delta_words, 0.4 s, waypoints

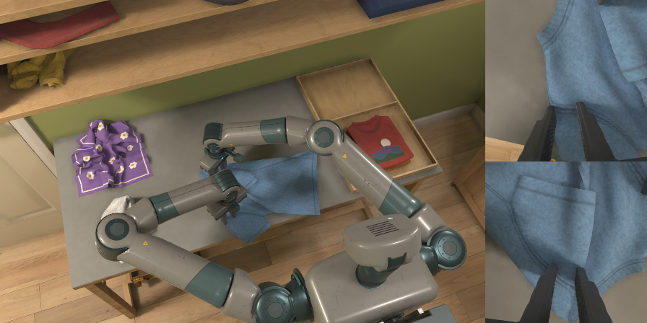R -92 1372 716, 0 100 0, -62 0 -79, 26. L -58 1376 552, 0 100 0, 76 0 65, 30. Base. Camera 2191, -1 87 49, 100 1 0

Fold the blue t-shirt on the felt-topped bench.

R down 5 close 5 L down 3 close 8 B500500500
